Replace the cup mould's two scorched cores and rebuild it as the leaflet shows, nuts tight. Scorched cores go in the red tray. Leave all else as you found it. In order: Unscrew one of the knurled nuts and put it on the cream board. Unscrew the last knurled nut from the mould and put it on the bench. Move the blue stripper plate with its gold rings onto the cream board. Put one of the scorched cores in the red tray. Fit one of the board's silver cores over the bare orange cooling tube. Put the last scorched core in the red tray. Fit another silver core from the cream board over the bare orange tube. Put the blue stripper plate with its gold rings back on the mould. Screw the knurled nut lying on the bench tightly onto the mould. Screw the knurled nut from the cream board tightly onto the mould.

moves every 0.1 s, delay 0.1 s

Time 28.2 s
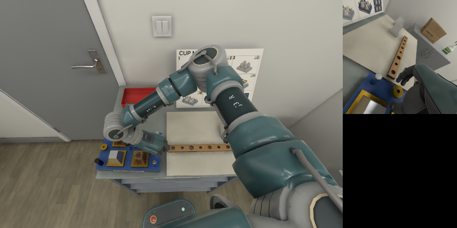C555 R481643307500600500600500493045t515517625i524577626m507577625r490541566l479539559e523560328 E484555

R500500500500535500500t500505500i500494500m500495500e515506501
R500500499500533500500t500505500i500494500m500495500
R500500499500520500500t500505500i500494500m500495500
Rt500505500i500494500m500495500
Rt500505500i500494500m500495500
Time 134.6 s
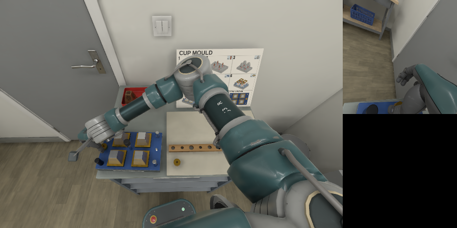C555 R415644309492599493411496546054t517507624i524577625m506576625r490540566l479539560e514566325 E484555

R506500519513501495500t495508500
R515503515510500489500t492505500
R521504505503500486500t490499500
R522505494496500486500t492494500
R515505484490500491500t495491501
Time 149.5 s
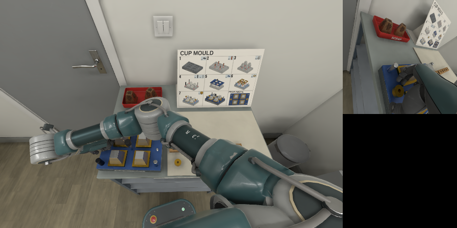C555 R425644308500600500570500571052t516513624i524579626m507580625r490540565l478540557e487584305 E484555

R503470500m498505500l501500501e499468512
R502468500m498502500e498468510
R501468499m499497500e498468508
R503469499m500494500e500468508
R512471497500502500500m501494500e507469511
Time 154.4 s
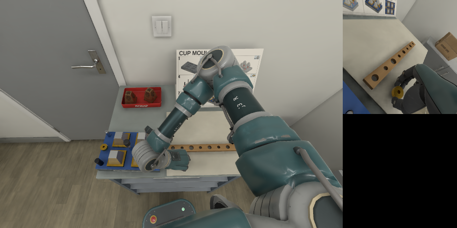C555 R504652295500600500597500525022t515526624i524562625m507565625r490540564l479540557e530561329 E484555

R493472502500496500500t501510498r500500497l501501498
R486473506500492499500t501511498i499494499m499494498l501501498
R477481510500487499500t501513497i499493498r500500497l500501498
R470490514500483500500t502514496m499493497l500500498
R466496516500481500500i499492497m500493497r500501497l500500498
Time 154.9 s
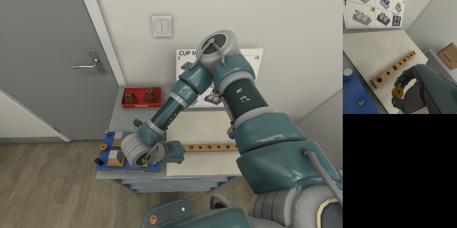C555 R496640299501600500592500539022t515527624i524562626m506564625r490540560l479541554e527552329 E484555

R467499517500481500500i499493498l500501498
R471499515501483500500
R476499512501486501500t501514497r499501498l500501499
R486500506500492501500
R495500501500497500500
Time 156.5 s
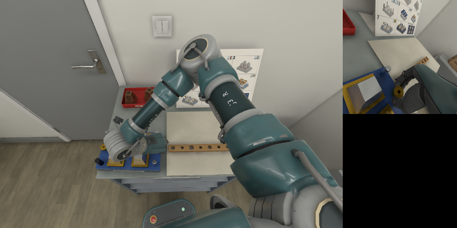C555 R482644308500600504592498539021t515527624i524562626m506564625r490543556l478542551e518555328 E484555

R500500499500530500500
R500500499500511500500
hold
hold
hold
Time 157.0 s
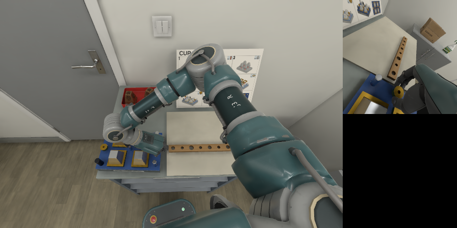C555 R482644308502600503600498492021t515527624i524562625m506564625r490543556l478542551e522559328 E484555

hold
Rt501507498i499497499m500497499
R499500499501499500500t500501500i500500501m500499500
Rt500499500i500501500m500501500
R500500499500500501500t500499500i500502500m500502500
R506501498498500507500t500498500i500502499m500502500
R511501498498500512500t500497500i500503500m500503500
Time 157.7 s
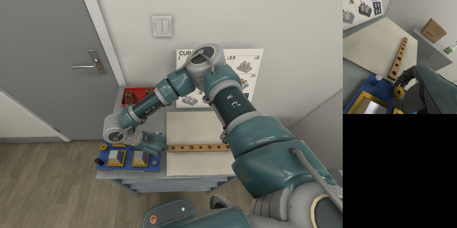C555 R482644308502600504600499493024t515525625i524563626m506566625r490543556l478542551e522559328 E484555

R514499504503501506500t500492500i500511500m500508500r500498504l500498502e521492503
R514498510509501496500t501493499i500512500m500509500l500499503
R516497508507501488500t502498499m500507500r500498507l501498506
R518496500501501485500t502503499l500500504
R516497490494500487500t500504499r500500504l500500503
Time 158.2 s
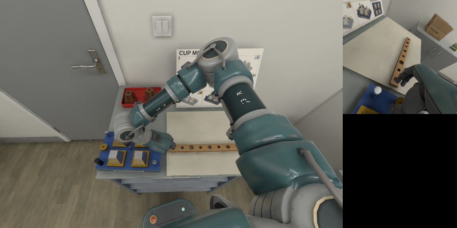C555 R489643311499599510600502492050t516511624i524575626m506576625r490541560l478540555e528556329 E484555

R510498483489500492500t498505500r500500502l500500502
R500500479486500499500t495505500r500500502
R491501480487500506500t491503500
R482503487492500512500t490498500r500500502l501500501
R478505496499500514500t492494501
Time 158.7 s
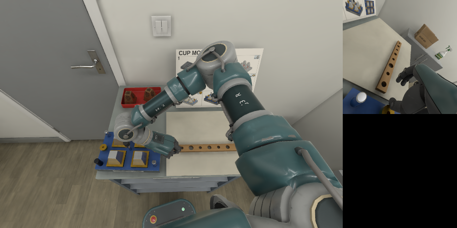C555 R492642303508599492599492492040t518522623i524577626m506576625r490541565l478540558e528559329 E484555

R481504507506500512500t496491501l500499501
R487503515511500508500t500491501
R498500517513501501500t503495500
R508498515513501494500t504498500
R515497508508500489500t505502501l501500500
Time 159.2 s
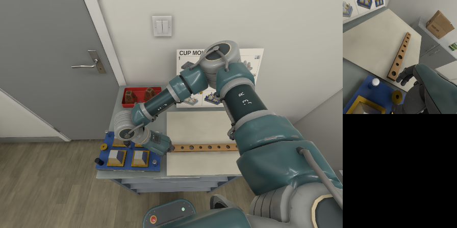C555 R485644308492600503599508493050t509512624i524577626m506577625r490541566l478539560e530558329 E484555

R518496499501500486500t504505501
R516497490494501488500t502508500
R510498482488501492500t499508500
R501500479486500499500t496507499
R491502479487500506500t493503499
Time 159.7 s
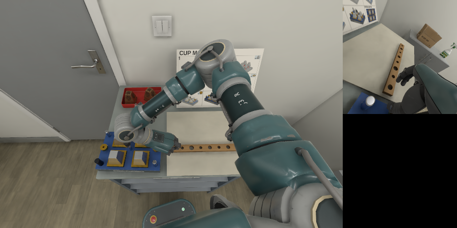C555 R494642308511599502599489492046t521515625i524577626m506577625r490541566l479539560e527558328 E484555

R483503486492500511500t492498500
R478504496498500514500t493493500
R480504507505500513500t496490501
R487503514511500509500t500488501
R497500518514500501500t504491501
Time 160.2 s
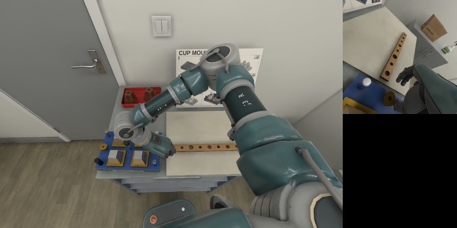C555 R486644304493600494600506492041t509521623i524577626m506577625r490541566l479539560e531560329 E484555

R507498517513501494500t507496501
R515497508507501489500t505500501
R518496499501501486500t504503500
R516497489494501488500t502505500e492499499
R509498483489500492500t500505500e499503500
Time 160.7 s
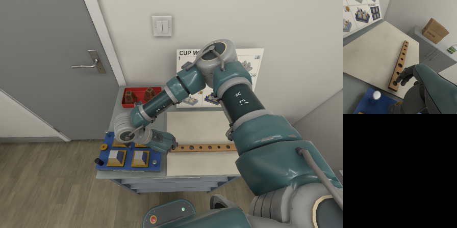C555 R490643311502599510600499492053t516509625i524577626m506577625r490541566l479539560e528557329 E484555

R500500480486500499500t495506500e504506500
R491502480487500506500t492503500e508508500
R482503486492500512500t490498500e508505500
R478505495498500515500t492493500
R480504507506500513500t496490500
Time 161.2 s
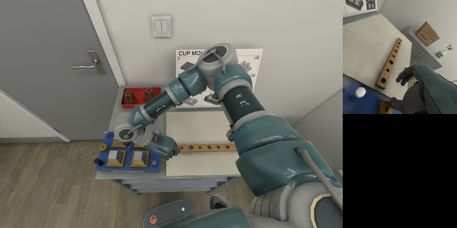C555 R490644302503600491600496492038t515524624i524577626m506577625r490541566l479539560e529560329 E484555

R486503515511500508500t500489500
R496500518514500501500t503492500
R507498517513501495500t506496501
R515497508507501489500t505500501
R518497499501501486500t504503501
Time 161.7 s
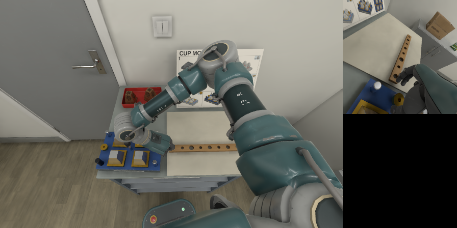C555 R487644310495600508600506493052t512510624i524577626m506577625r490541566l479539560e529558329 E484555

R515497490494500488500t502506500
R509498483489500492500t499506500
R501500479486501499500t495507499
R492502479487500506500t490506499
R482503486492499512500t489500500
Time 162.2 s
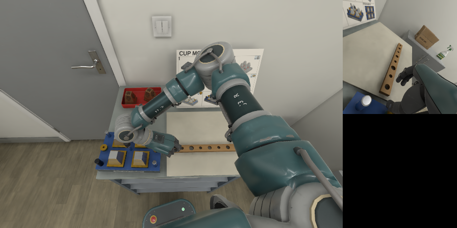C555 R494643305511599497599489492043t523518624i524577626m506577625r490541566l479539560e528559328 E484555

R477504495498500515500t491494501
R480504507506500513500t495491501
R485503514510500508500t500490501
R486500511507500499500t503494500
R486497504502500491500t505497500
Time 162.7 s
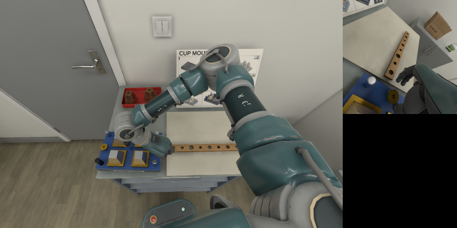C555 R485645306491600498599509493046t509515624i524577626m506577625r490541566l479539560e530560329 E484555

R490498499500500492500t504502500
R496499498t503504500
hold
hold
hold
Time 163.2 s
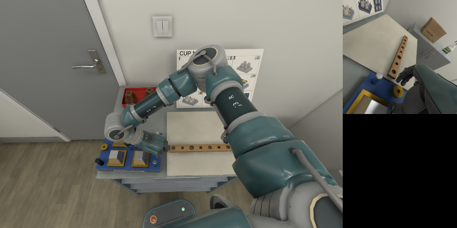C555 R482644307500600500600500493046t515516624i524577626m506577625r490541566l479539560e523560328 E484555

hold
R505501498501500506500
R511502499502500510500
R514500506506500505500
R513498511509500496500
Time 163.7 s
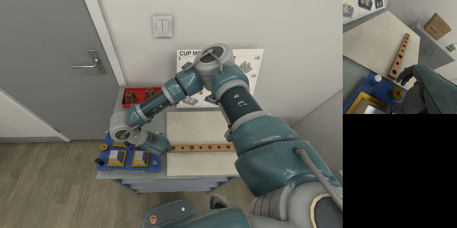C555 R483645307494600501600506493045t515516624i524577626m506577625r490541566l479539560e529559329 E484555

R515497507507501488500
R517496499501501485500t500506500
R516497490494501487500t499506500
R510498483488500492500
R500500479486500499500t496504500
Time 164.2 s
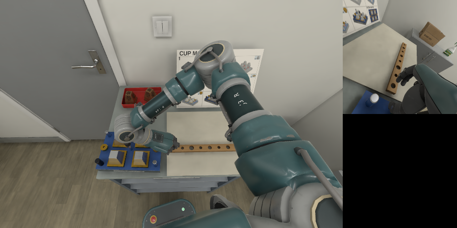C555 R493643310509599507599492492046t519516625i524577626m506577625r490541566l479539560e527558329 E484555

R491502480487500506500t494501500
R483503488493500511500t493497500
R479504497499500514500t495494500
R481504507506500513500t498491501
R487503515511501508500t502490501
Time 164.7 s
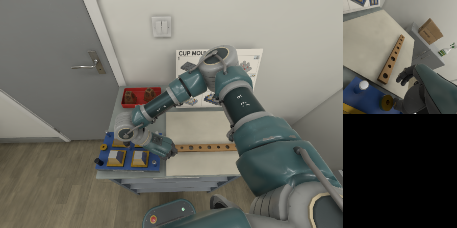C555 R488644303498600491600502493037t511524623i524577626m506577625r490541566l479539560e530561329 E484555

R497500518513501501500t505492501
R507498517513501494500t507497500
R515497509508501489500t506501500
R518496499501501486500t504504500
R515496490494500488500t502505500
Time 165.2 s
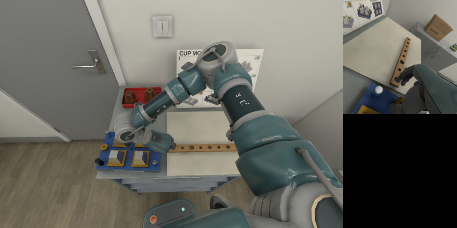C555 R488645311499600510600501493051t515511624i524577626m506577625r490541566l479539560e528559329 E484555

R509498483489500492500t499505500e498502500
R500500480487500499500t496505500
R491502480487500506500t492502500
R483503487492500512500t491497500
R478504496498500514500t492493500
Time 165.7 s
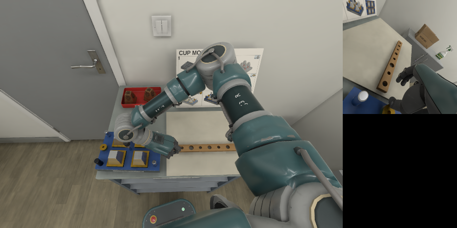C555 R492643303508599492599492493038t520524624i524577626m506577625r490541566l479539560e528559329 E484555

R479504507506500512500t496491500
R484503514511501508500t500490501
R486500512508501499500t503492501
R486498506502500492500t505496501
R489498500500500493500t504501500
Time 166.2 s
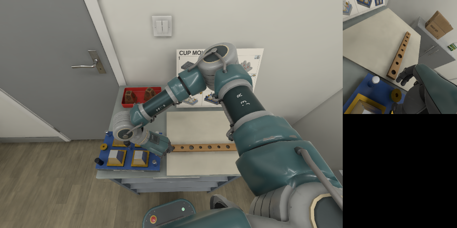C555 R483645307494600500600506492047t511514624i524577626m506577625r490541566l479539560e528559329 E484555

Rt503503500
hold
hold
Rt500501500
hold
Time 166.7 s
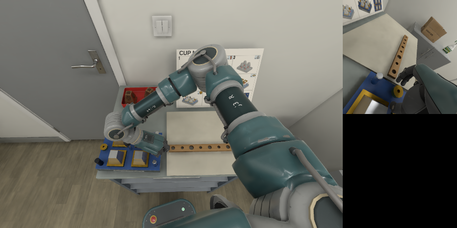C555 R481644307500600500600500492046t515516624i524577626m506577625r490541566l479539560e523560328 E484555

R503500499500499503500
R510502498501499508500
R514501502504500507500
R513499509508500500500
R513498510508500492500
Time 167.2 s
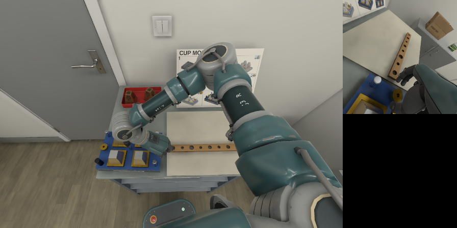C555 R484645307493600501600507493046t515516624i524577626m506577625r490541566l479539560e530559329 E484555

R516497504504501486500t500505500
R518496495498501486500t500507500
R515497486491500489500t499508500
R506498480487500495500t497507499
R496500479486501502500t495503499
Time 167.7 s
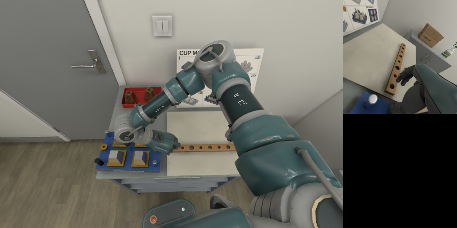C555 R493643309510599504599490493044t519517625i524577626m506577625r490541566l479539560e527558328 E484555

R487503484490500508500t494500499
R481504493496500513500t496497500
R482501498499501512500t498494501
R490494499499500507500t500493501
R491492504503500501500t502493501
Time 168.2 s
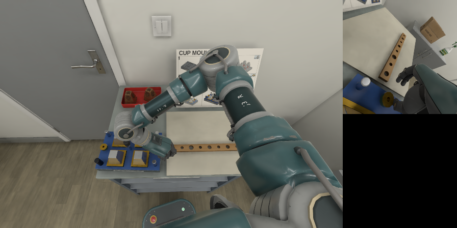C555 R488644302498599490600502493038t512523623i524577626m506577625r490541566l479539560e531561329 E484555

R484495512509500495500t502497500
R482501513510500494500t502499500
R490506506t502501500
R499507500
hold
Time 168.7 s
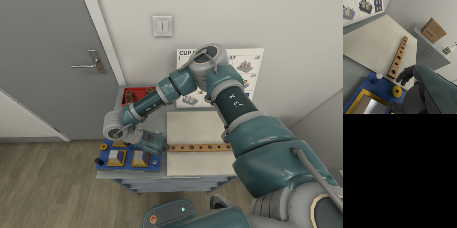C555 R481643307500600500600500493045t514516624i524577626m506577625r490541566l479539560e523560328 E484555

hold
R499500499
hold
R499500499500488499500t500505500i500495500m500495500
R499500499500468499500
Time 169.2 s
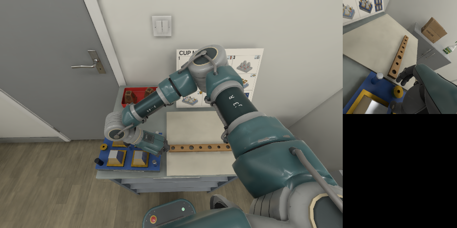C555 R481644307500600500600500493045t515517624i524577626m506577625r490541566l479539560e523560328 E484555

R499499499500453500500t500505500i500494500m500495500e485483498
R499499498500448500500t500504500i500494500m500495500
R499499498501459500500t500504500i500494500m500495500
R499500499501480500500t500504500i500494500m500495500
R499500499500495500500t500504500i500494500m500495500
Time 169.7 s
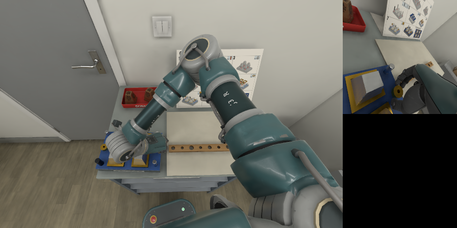C555 R481645307500600500578500563029t515524624i524568626m506568625r490541566l479539560e517553328 E484555

Rt500504500i500494500m500495500
Rt500501500i499498500m500499500
R499500499t501510497i499495498m500496498r500500498l500500499
R499500499500512500500t502520494i498490496m500492496r500500497l500500497
R499500499500532500500t502526491i498487495m499488495l501500497
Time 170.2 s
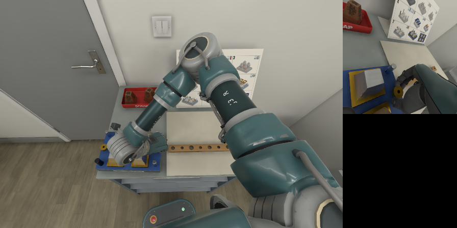C555 R481645307500600500576500565023t515526624i524564626m506565625r490541565l479539559e517553327 E484555

R500500499500546500500r500500497
R500499498500551500500t504525492i498487496m499487495r500500497l501501497
R500499498500552500500t505521494i498489497m500489496
R500500497500551500500t505522493i498488496m500487495r500500497l500500498
R499500497500551500500t505524492i497488496m500486494r500500497l500500498e523509502
